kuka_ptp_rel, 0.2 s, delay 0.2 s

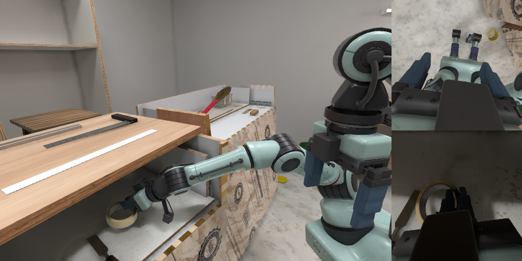R joints -37 51 -53 59 -30 28 61, 645 -218 917, 72 -42 -54, -50 -86 0, 13. L joints -45 0 -1 77 -23 108 36, 233 115 1121, 0 0 -100, 0 -100 0, 94. Torso joints 201. Camera 505 364 1349, -15 -93 -33, -99 17 -3

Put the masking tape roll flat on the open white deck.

R: PTP_REL {A1 -8.92, A2 -7.82, A3 -1.69, A4 8.98, A5 -2.91, A6 -0.62, A7 -3.29}
R: GRIP(0.0)
